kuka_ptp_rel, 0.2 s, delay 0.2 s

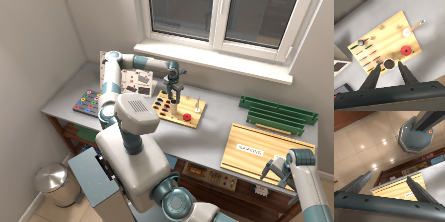R joints 107 71 -94 122 -79 97 -128, 469 -393 333, 0 0 -100, 0 100 0, 128. L joints 88 65 -99 108 -94 81 52, 546 406 165, -1 0 -100, 14 -99 0, 64. Torso joints 722. Base. Camera -101 -451 1330, 36 53 -77, 80 -60 -4

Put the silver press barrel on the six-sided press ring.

R: PTP_REL {A1 0.00, A2 0.05, A3 0.00, A4 0.04, A5 -0.01, A6 -0.01, A7 -0.01}
L: PTP_REL {A1 -2.27, A2 -0.57, A3 -0.44, A4 -0.95, A5 -1.60, A6 -2.13, A7 0.04}
